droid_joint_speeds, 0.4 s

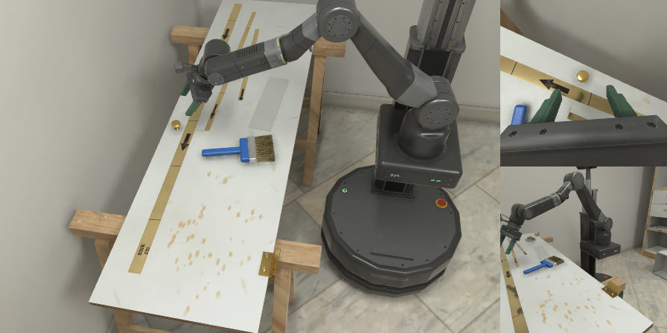R joints 80 53 56 -5 39 163, 117 -761 864, 4 -53 -85, -87 -44 23, 71. Torso joints 338. Camera 1179 -291 1876, -62 -16 -76, -20 98 -4

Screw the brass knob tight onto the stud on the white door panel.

done
